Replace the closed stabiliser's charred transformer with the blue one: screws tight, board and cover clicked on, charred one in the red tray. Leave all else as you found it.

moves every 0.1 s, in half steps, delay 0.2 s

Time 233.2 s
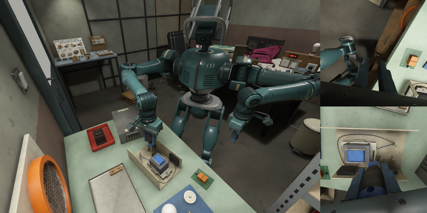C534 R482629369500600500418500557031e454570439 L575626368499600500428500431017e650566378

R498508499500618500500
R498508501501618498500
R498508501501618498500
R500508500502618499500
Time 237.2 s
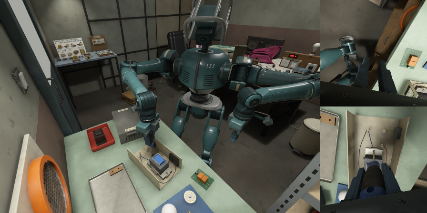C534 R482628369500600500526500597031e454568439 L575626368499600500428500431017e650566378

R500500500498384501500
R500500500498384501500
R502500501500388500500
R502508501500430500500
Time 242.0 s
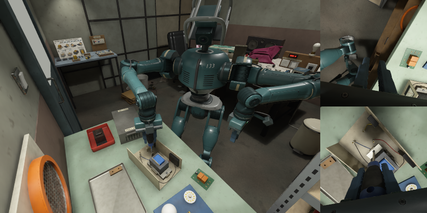C534 R482628369500600501591499542031e454567439 L575626368499600500428500431017e650566378

R500500500499384502500
R501500498500382500500
R500500500500382500500
R500500500498384499500
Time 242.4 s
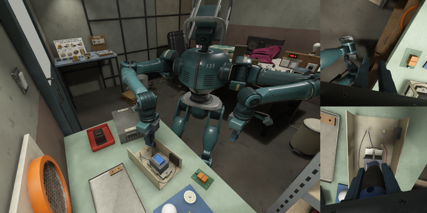C534 R482628369500600500526500596031e454569438 L575626368499600500428500431017e650566378

R502498501498382499500e501500498
R502500501499384502500
R502500501499390502500
R500508500500432500500
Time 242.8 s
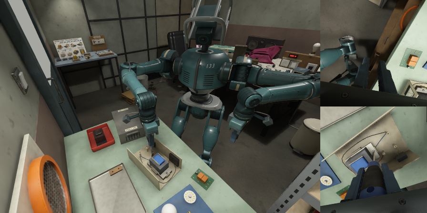C534 R482628369500600500443500582031e454570439 L575626368499600500428500431017e650567378

R500514500500484500500
R500512500500544500500
R500508500500592500500
R498508499502614499500
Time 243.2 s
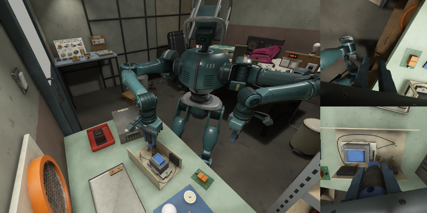C534 R482629369500600500418500558031e454571438 L575626368499600500428500431017e650566378

R498508499502618499500
R500508500502618501500
R499508502502620501500e502490499
R498508501500618500500
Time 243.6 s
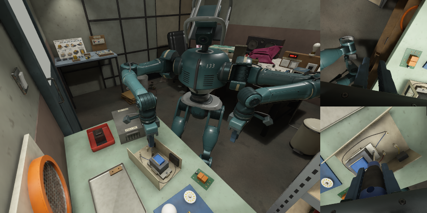C534 R482629369500600500487500599031e454571438 L575626368499600500428500431017e650566378

R498508501501620498500
R498508501502620499500
R499508502502620501500
R501508502502620501500
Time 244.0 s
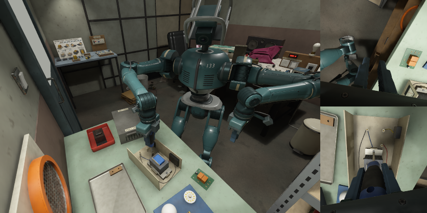C534 R482630369500600500567500574031e454569439 L575626368499600500428500431017e650566378

R499508502502620499500
R499508502502620499500e502490501
R499508502502620499500e504486499
R501508502502618499500
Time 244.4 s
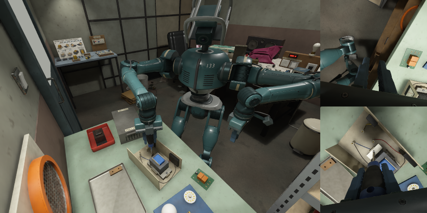C534 R482630369500600500600500496031e454567439 L575626368499600500428500431017e650566377

R502508501502620499500
R502508501502620499500
R502508501502618499500
R502508501502618499500
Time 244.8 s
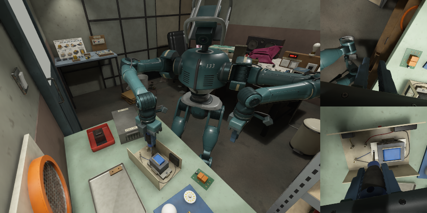C534 R482630369500600500560500420031e455564439 L575626368499600500428500431017e650567378

R502508501501618498500
R502508501501620498500
R502506501501612498500
R502500501502572499500
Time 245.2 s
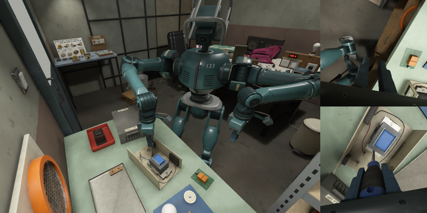C534 R482630370500600499478499403031e455562439 L575626368499600500428500431017e650567378

R502492501501520498500
R500490500500456500500
R500492500500408500500
R500500500500390500500e498506499
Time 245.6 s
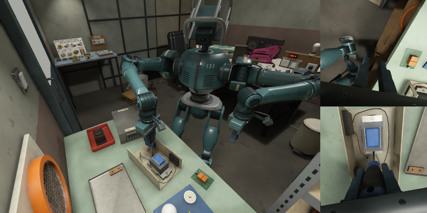C534 R482629370500600499445500416031e456561439 L575626368499600500428500431017e650567378

R498500499498382499500
R500500500498384501500
R500500500499384502500
R498500499499382502500
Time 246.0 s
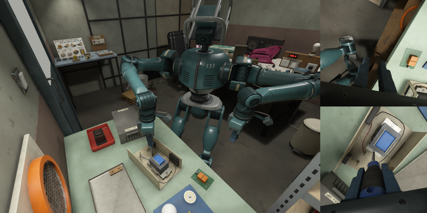C534 R482628370501600500524500403031e455563439 L575626368499600500428500431017e650566378

R498500499498382499500
R500500500498382499500
R500500500500384500500
R500500500499384502500
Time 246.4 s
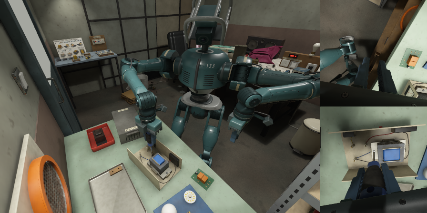C534 R482629370500600500590500457031e454566439 L575626368499600500428500431017e650566378

R500500500498384499500e498504501
R501498498498382499500
R499498498498384501500
R500500500499384502500
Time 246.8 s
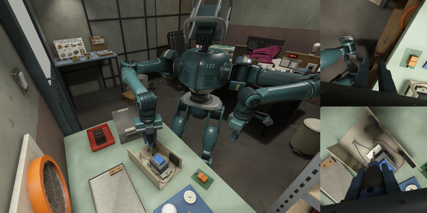C534 R482628369500600500591500541031e454568439 L575626368499600500428500431017e650566378

R502500501500384500500
R502500501500382500500
R500500500498382499500
R500500500498384499500
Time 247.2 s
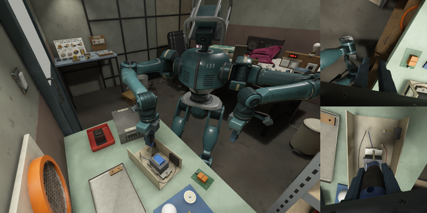C534 R482628369500600500526500596031e454570438 L575626368499600500428500431017e650566378

R500500500499382502500e499500502
R502500501499384502500
R502498501500390500500
R500500500500430500500
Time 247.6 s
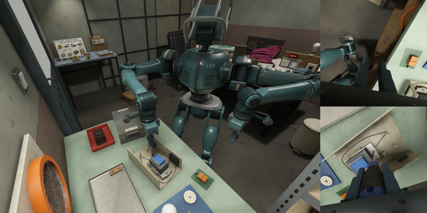C534 R482628369499600500443500582031e453571439 L575626368499600500428500431017e650566378

hold
R500500500500496500500
hold
hold
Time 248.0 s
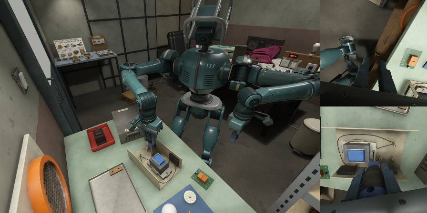C534 R482629369500600500415500552031e453571439 L575626368499600500428500431017e650566378

R502508501
R502514501500508500500
R500512500500550500500
R500508500501594498500
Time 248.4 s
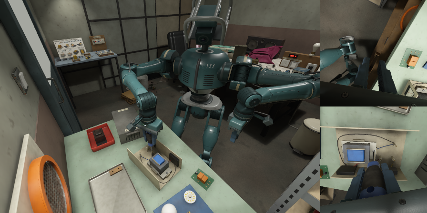C534 R482630369500600500416500554031e453572438 L575626368499600500428500431017e650566377

R500508500501614498500
R500508500502618499500e502492501
R500508500502620499500
R500508500502620499500
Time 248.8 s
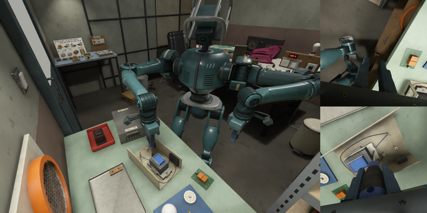C534 R482630369500600500476500597031e454571438 L575626368499600500428500431017e650566377

R500508500501618498500
R500508500501618498500
R500508500502618499500
R500508500502616499500
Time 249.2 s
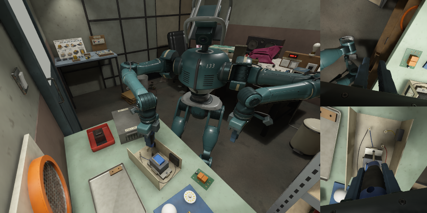C534 R482630369500600500560500580031e454569438 L575626368499600500428500431017e650566378

R500508500501618498500
R499508502501620498500e499490502
R500508500501618498500
R500508500502620499500
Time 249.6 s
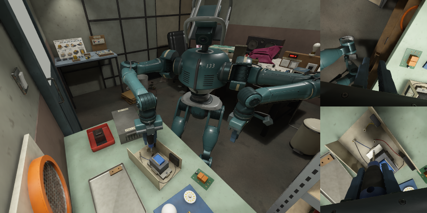C534 R482630369500600500600500507031e454568439 L575626368499600500428500431017e650566378

R500508500502618499500
R501508502501618498500
R501508502500616500500
R502508501502618499500
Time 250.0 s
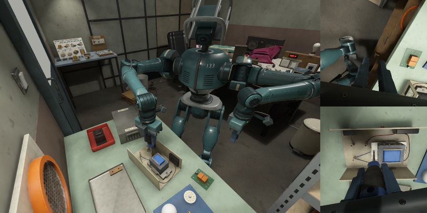C534 R482630369500600500569500427031e454566439 L575626368499600500428500431017e650566378

R500508500502618499500
R502508501501620498500e504486499
R502508501501620498500
R502506501501610498500
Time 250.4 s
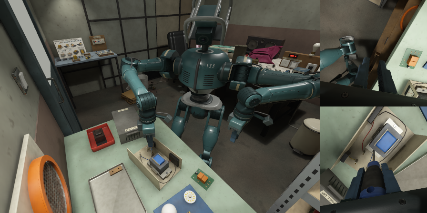C534 R482630370500600500488500401031e455563439 L575626368499600500428500431017e650566378

R502498501501568498500
R500492500501520498500
R500490500500458500500
R500494500500408500500
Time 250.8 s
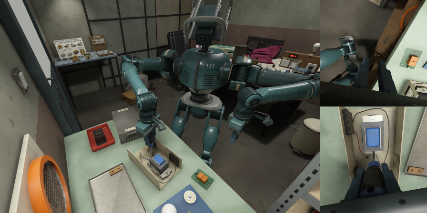C534 R482629370500600500441500419031e456561439 L575626368499600500428500431017e650566378

R500500500500386500500
R499500498500386500500
R498500499498384501500
R500500500498382501500
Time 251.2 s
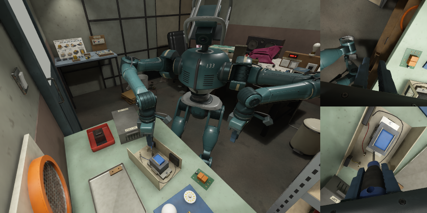C534 R482629369500600501513500401031e455564439 L575626368499600500428500431017e650566378

R500500500498384501500
R501500498500384500500e500506500
R501498498500384500500
R500498500500382500500
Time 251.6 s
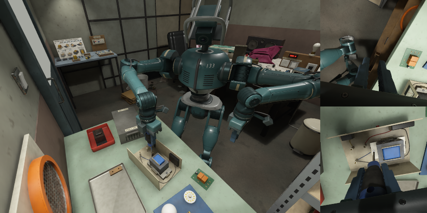C534 R482629369500600500585500447031e454566439 L575626368499600500428500431017e650566378

R500500500498384501500
R500500500498384499500
R500500500500384500500
R501500498500384500500
